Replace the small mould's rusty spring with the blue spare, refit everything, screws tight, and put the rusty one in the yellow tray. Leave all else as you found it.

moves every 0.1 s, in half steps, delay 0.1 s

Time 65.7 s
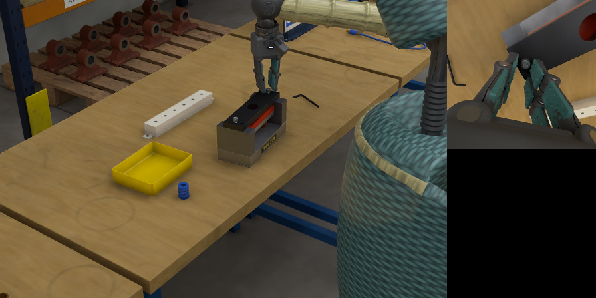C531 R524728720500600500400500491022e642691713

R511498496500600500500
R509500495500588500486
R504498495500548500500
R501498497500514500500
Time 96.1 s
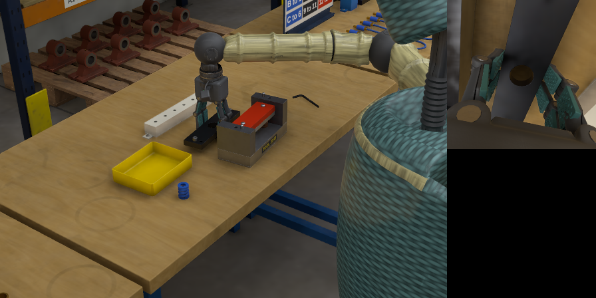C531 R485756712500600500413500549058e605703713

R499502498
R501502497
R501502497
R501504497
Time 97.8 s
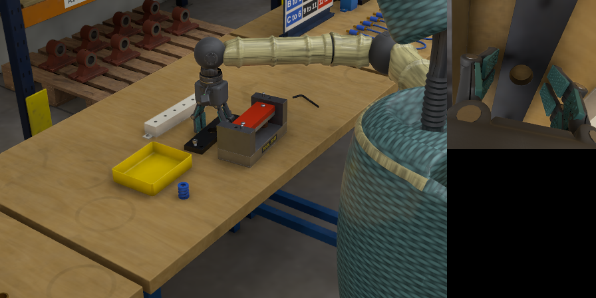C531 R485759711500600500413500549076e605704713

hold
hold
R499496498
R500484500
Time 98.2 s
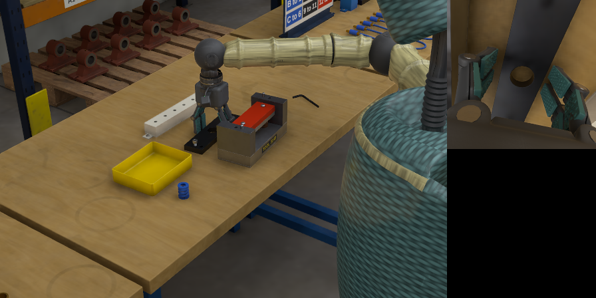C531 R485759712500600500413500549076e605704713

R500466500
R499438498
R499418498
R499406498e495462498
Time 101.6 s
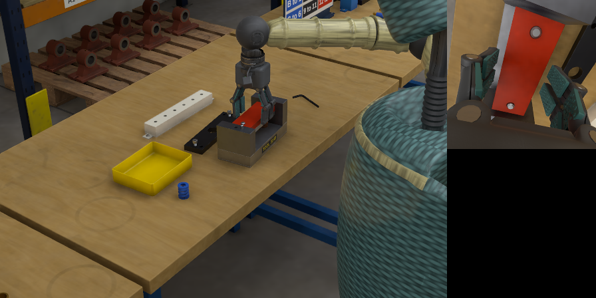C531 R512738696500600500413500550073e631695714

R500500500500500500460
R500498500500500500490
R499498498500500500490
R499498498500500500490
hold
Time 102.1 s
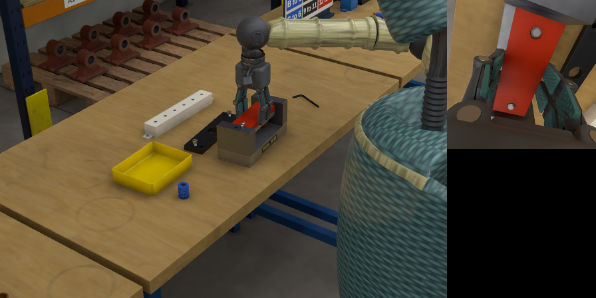C531 R512738696500600500413500550056e631695714

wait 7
R499482498
R499464498
R497438499
R489424504e486470499
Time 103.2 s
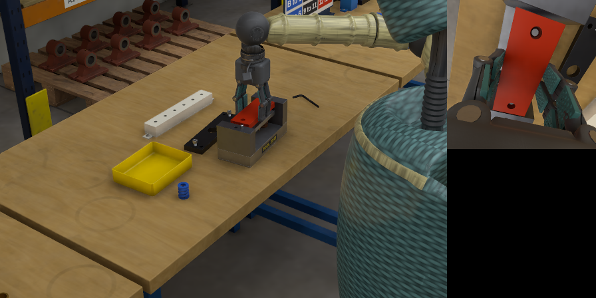C531 R512732696500600500413500550056e630692714

R461436520e458476498
R432464538e435484498
R415486545500498500500e425492496
R415498545e421496494
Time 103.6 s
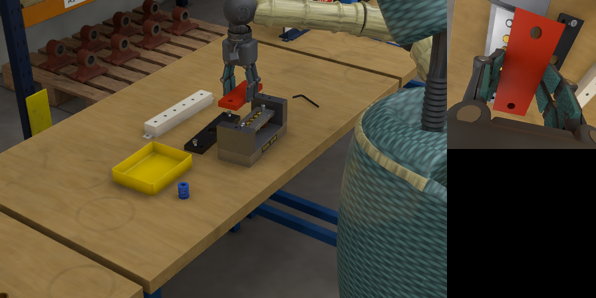C531 R499723703500600499413501549056e617688714

R422514541
R431532536
R454560524
R477580513
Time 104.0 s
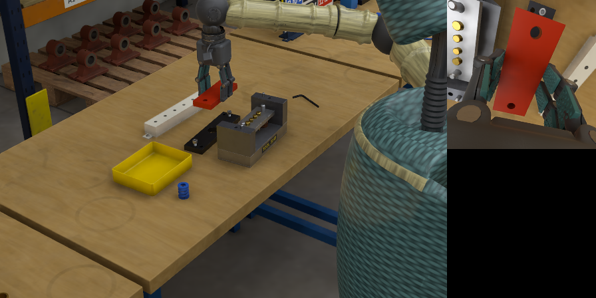C531 R485731711500600499413501549056e604691712

R495586503e504546503
R500580500e504548503
R499560498e503532501
R501538497
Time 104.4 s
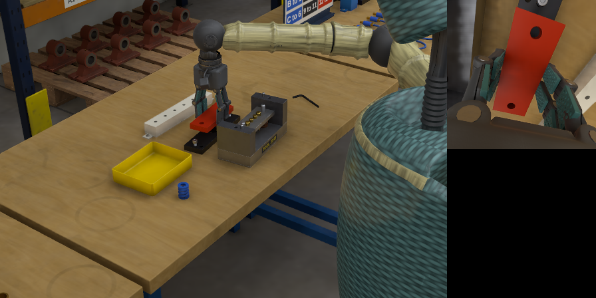C531 R484749712500600500413500549056e604700713

R501514497
R501498497
hold
hold
R500496500
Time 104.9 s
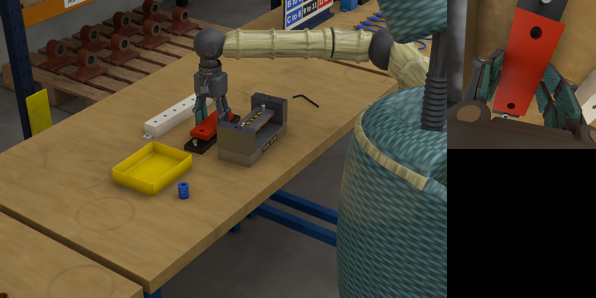C531 R484752711500600500413500549056e605701713

R500500500
R502502499
R501504497
R499504498
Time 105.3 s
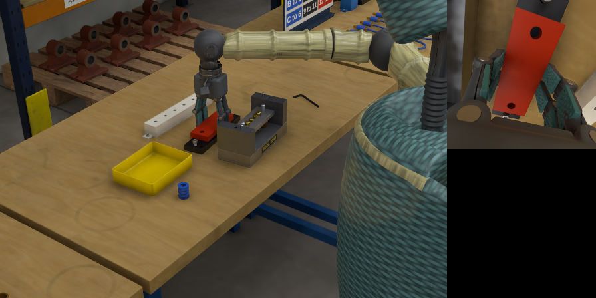C531 R484753711500600500413500549056e605701713

R499506498
R500504500
R499494498
hold
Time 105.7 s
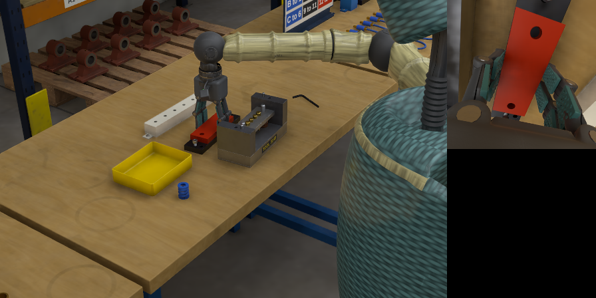C531 R484754711500600500413500549056e605702713

hold
R502494499
hold
hold
R499494498500500500520
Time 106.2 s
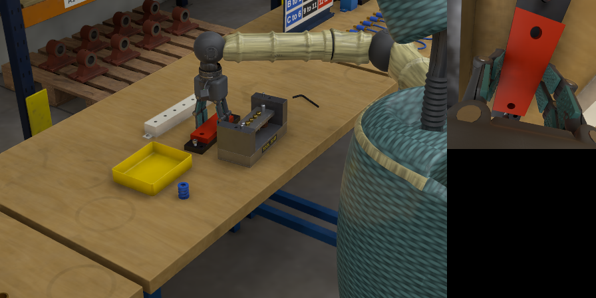C531 R484754711500600500413500549056e605702713

R501500497
hold
hold
hold
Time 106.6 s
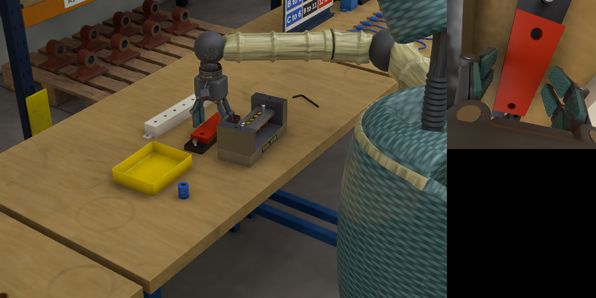C531 R484754711500600500413500549076e605702713

hold
R500498500
R500486500
R499468498
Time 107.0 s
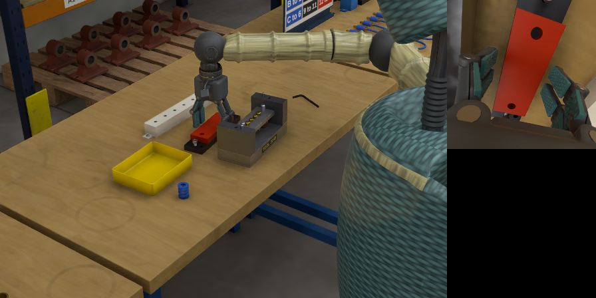C531 R484753711500600500413500549076e605701713

R499444498
R499424498
R503410496e495462498
R508408493e499464498
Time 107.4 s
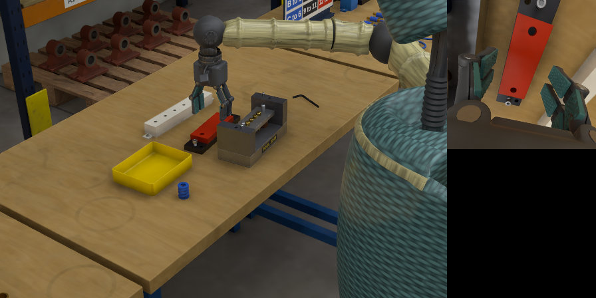C531 R484738711500600500413500549076e604694713

R531424482
R554442470
R572466462
R578490456
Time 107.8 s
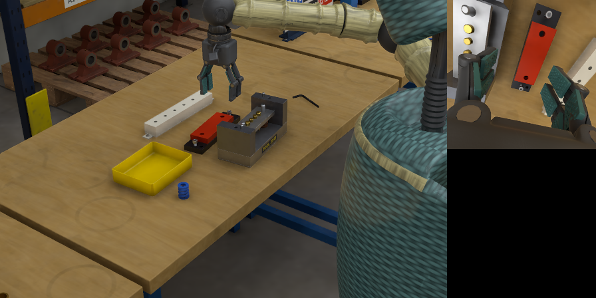C531 R495725705499600500413499549076e614688713

R578502456499502498500e572508505
R571502460e564510503
R555502467e547508501
R536502478e532504500
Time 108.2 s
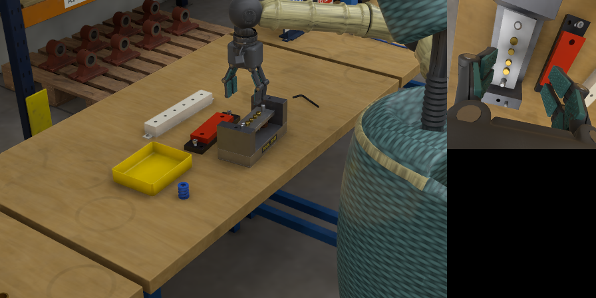C531 R510725697499600501413499549076e628689714

R516502488
hold
hold
hold
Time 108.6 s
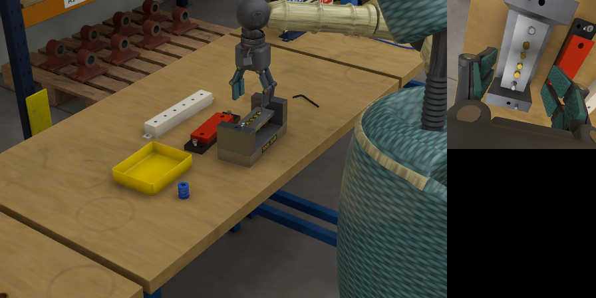C531 R512725696500600500413500550076e630689714

hold
hold
R500500500
hold
R500500500
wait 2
R499510498
R499522498
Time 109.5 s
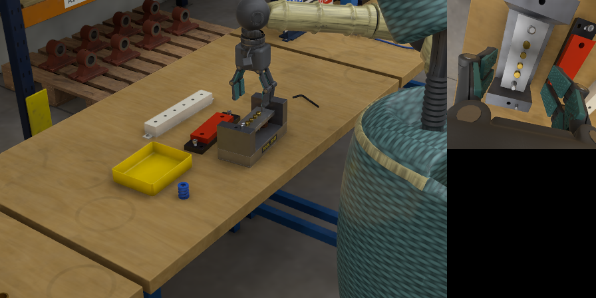C531 R512725696500600500413500550076e630690714

R500536500
R500544500
R500548500
R499546498
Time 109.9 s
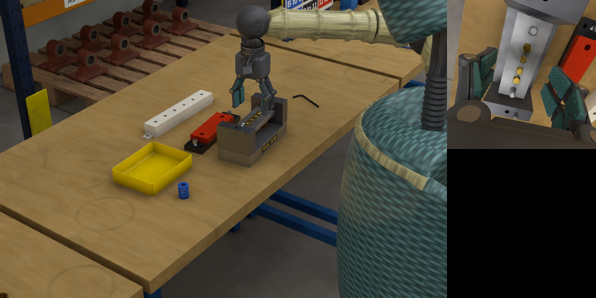C531 R512734696500600500413500550076e631693714

R499538498e503522501
R500526500e503520501
R500514500
hold
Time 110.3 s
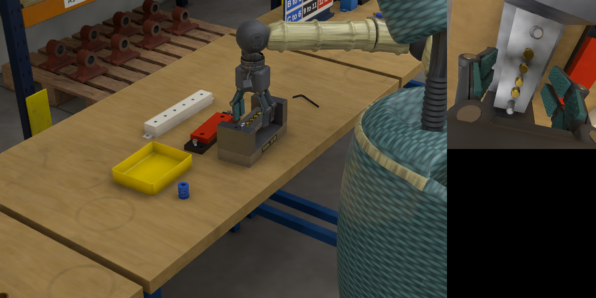C531 R512741696500600500413500550076e631697714

hold
R499498498500500500460
R499498498500500500460
R499498498500500500460
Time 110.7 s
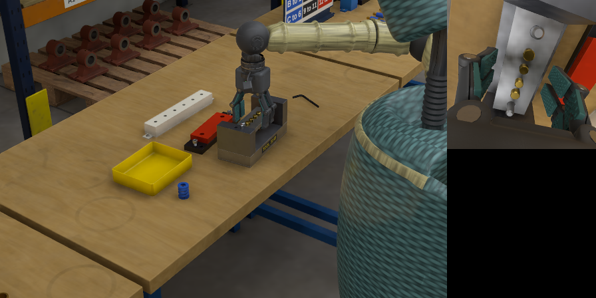C531 R512742696500600500413500550065e631697714

R500500500500500500460
R500500500500500500490
R500500500500500500490
R500500500500500500490
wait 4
R499482498
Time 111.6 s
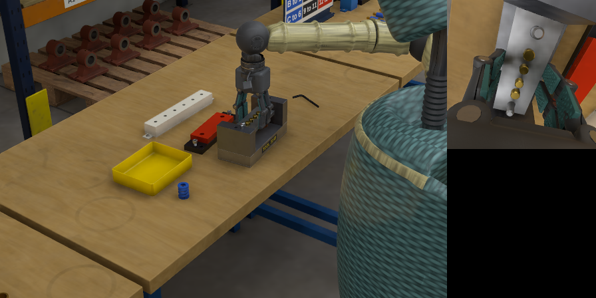C531 R512742696500600500413500550056e631697714

R499460498
R496430500
R485414506
R452436525e453474499
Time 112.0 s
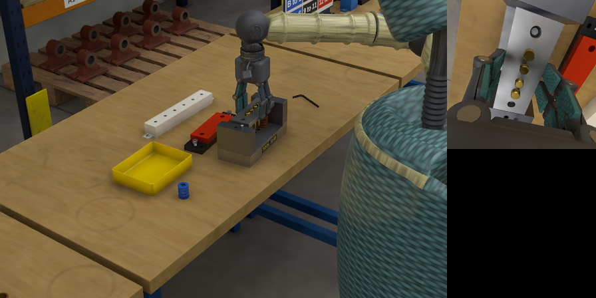C531 R511729697500600499413500550056e629690714

R422468541e426494498
R407488550500498500500
R408496549
R421516540
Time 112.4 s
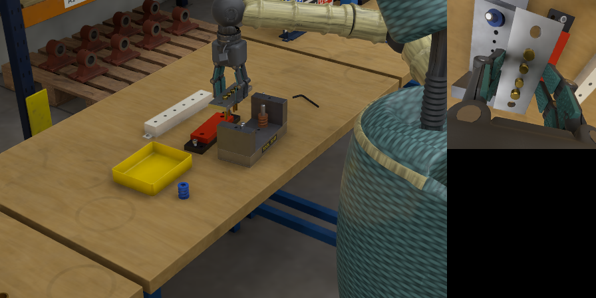C531 R493726707501600498413501549056e611689713

R437538531
R463546521
R487538510
R499518498
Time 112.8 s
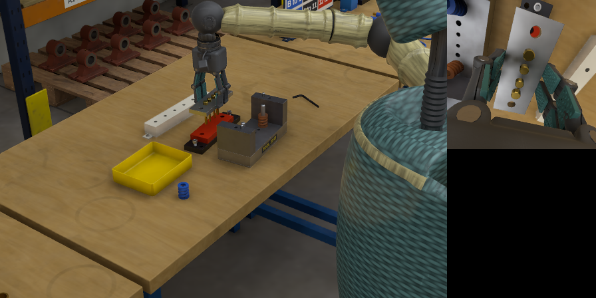C531 R484735712500600499413500549056e604692712

hold
hold
hold
hold
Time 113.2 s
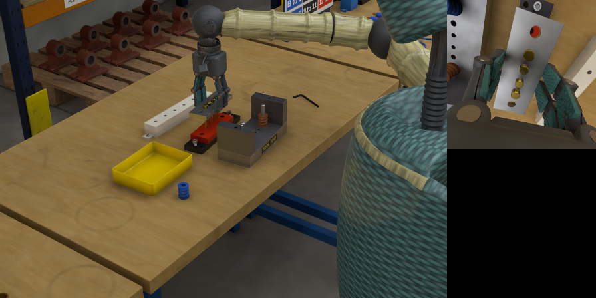C531 R484736711500600499413500549056e604692712

hold
R500506500e503512501
R500518500
R500526500
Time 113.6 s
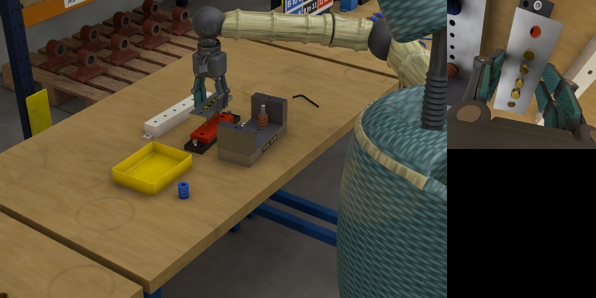C531 R484738712500600499413500549056e604694712

R499528498
R501530497
R501530497
R502528499
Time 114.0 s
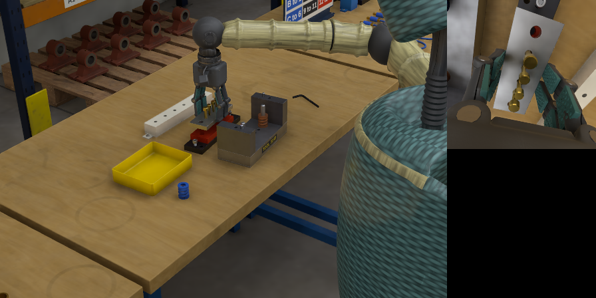C531 R484745712500600499413500549056e604697713

R500522500
R499516498
R501510497
R501504497
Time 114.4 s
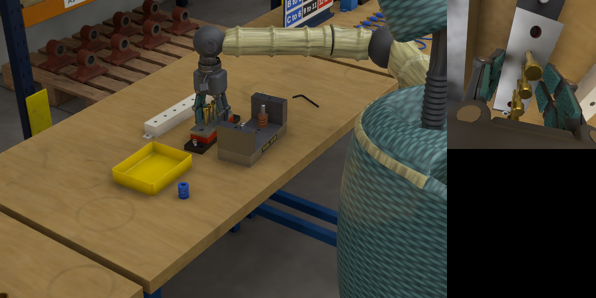C531 R484750712500600499413500549056e604699713

hold
hold
R500504500500500500520
hold
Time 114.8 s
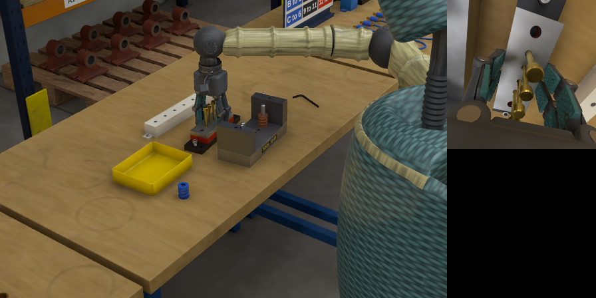C531 R484751711500600500413500549059e605699713

R500504500
hold
hold
R499496498
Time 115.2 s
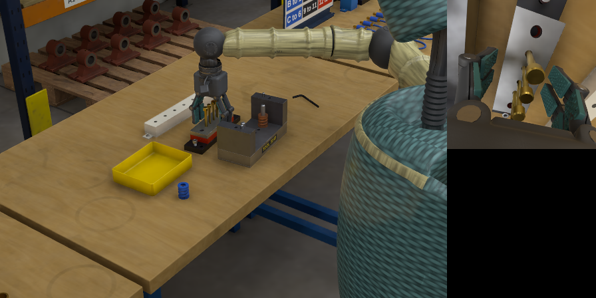C531 R484751712500600499413500549076e605700713

R499484498
R499468498
R500446500e497482499
R502428499500500500497e495472498
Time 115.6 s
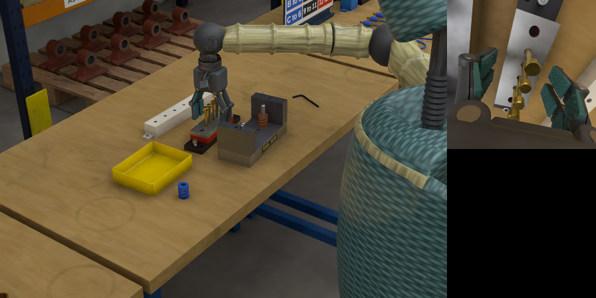C531 R484744712500600499413500549076e604697713

R508418498e502462499
R522416494500500500492e514466501
R547436490
R573462487500500500492
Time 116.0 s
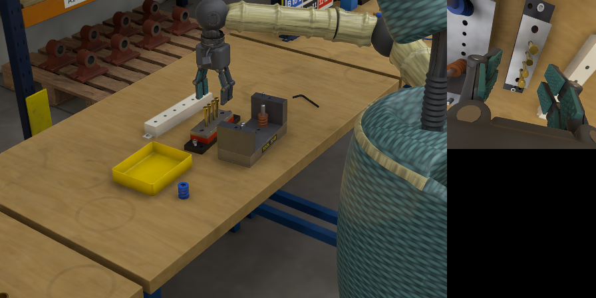C531 R489728710499600500413499549065e609690713

R588482485
R591494483501502497493
R584500482
R575502483499500498497e573510500
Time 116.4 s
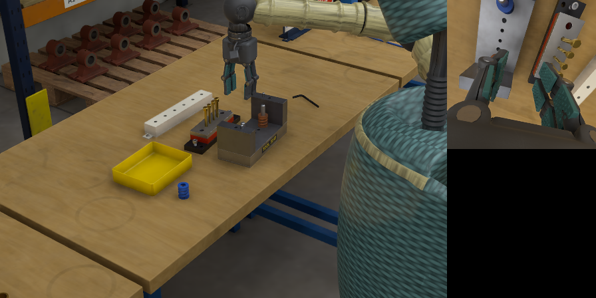C531 R508725707500600501413499549049e627689714

R559502487
R540502494
R519500496
hold
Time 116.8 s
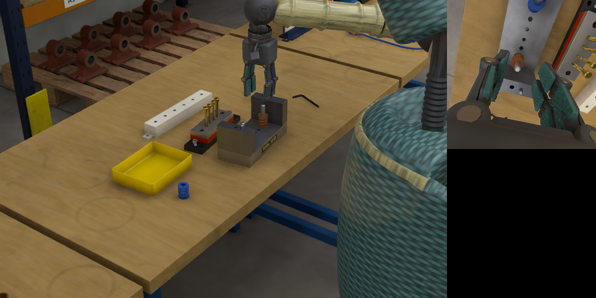C531 R518726705500600500413500549046e636690714

hold
hold
R499514498
R499528498
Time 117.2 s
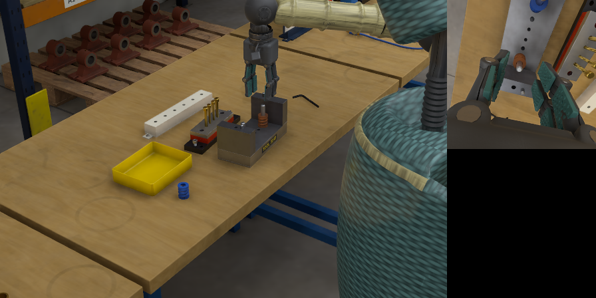C531 R518727705500600500413500549046e636690714

R500546500
R500560500
R499568498
R499564498e503532501
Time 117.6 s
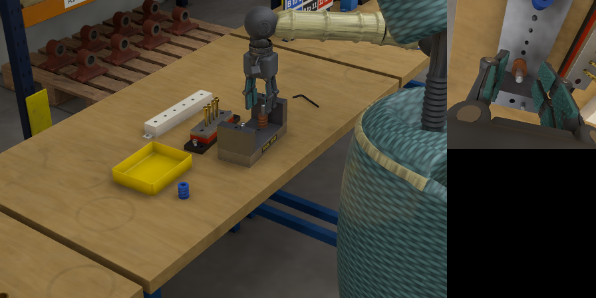C531 R518739705500600500413500549046e637695714

R501550497e507530501
R502534499
R500516500
hold
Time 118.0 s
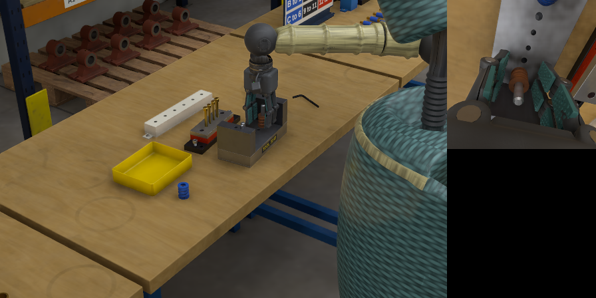C531 R518747705500600500413500549046e638699714

R499500498
R500500500500500500476
hold
hold
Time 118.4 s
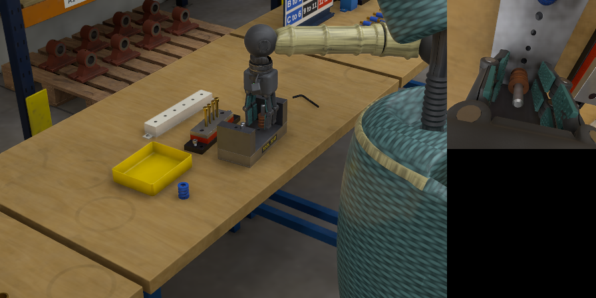C531 R518748705500600500413500549032e638699714

R499498498
hold
hold
R499480498
R499458498
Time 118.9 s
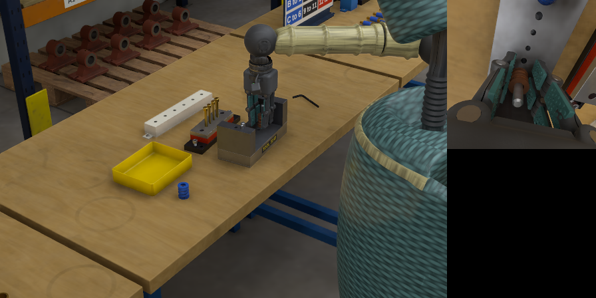C531 R518746705500600500413500549027e638698714

R501432497
R498414497e488468500
R483406491e475466500
R465418478e454464500
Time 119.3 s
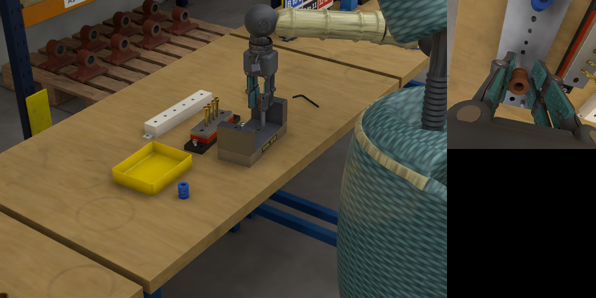C531 R517729705500600500413500549027e635691714

R437450462e434472501
R416482449e415486500
R409500444e404496497
R407500445
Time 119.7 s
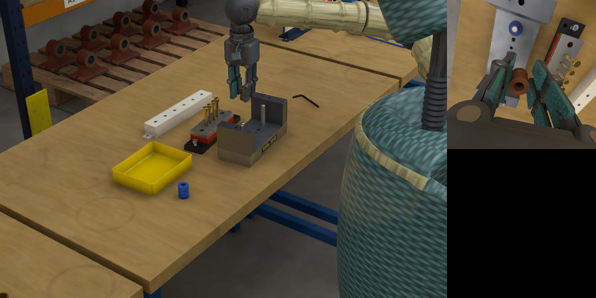C531 R501723695501600500413501549027e617687714

R409500444
R410498443
R409500444e404500480
R407500445
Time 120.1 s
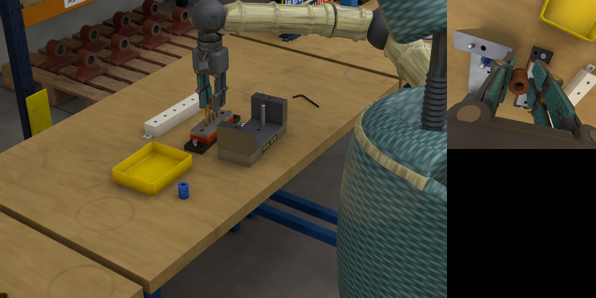C531 R480722682501600500413501549027e595686710

R410500445
R411498444
R409500444e409500464
R410506445
